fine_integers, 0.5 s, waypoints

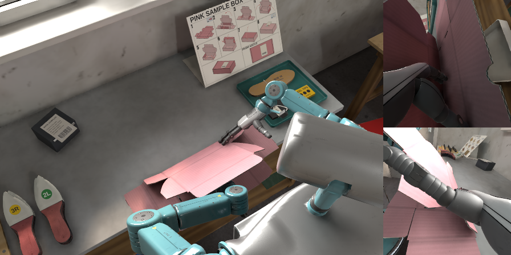R 462 -194 810, -42 15 -90, 41 91 -4, 96, tips 122 1 31, 31 142 98, 0 149 107. L 422 24 796, 49 45 -74, -70 71 -3, 96, tips 15 12 123, 21 -102 125, 4 -106 125. Base. Camera -29 344 1931, 49 -29 -82, -51 -86 0
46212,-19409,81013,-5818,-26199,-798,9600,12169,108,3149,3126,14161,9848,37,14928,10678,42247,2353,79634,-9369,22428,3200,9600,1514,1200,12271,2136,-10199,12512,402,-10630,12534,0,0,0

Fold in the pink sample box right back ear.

49744,-23700,79679,-8446,-25782,-2110,9600,12167,100,3149,2715,14254,9776,446,15328,10300,41907,2739,78458,-9087,22731,3905,8563,1507,1204,12268,3222,-8870,12725,412,-10716,12539,-2,-5,1
